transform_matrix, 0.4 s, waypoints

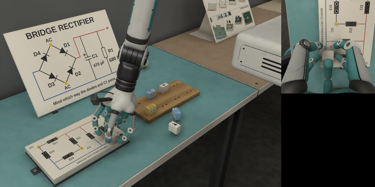R 455 319 46, 1 35 -94, 60 -76 -27, 43, tips 0 -37 146, 35 -11 147, 19 24 149, 12 -17 93, -31 -10 149. Camera -124 735 632, 62 -58 -53, -67 -74 1
matrix: 0.803 0.596 0.012 0.455 0.556 -0.756 0.345 0.319 0.215 -0.271 -0.938 0.046; gripper: 0.043; thumb: 0.000 -0.037 0.146; index: 0.035 -0.011 0.147; middle: 0.019 0.024 0.149; ring: 0.012 -0.017 0.093; little: -0.031 -0.010 0.149

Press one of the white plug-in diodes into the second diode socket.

matrix: 0.806 0.592 -0.002 0.452 0.502 -0.682 0.532 0.318 0.314 -0.430 -0.847 0.047; gripper: 0.047; middle: 0.022 0.031 0.148
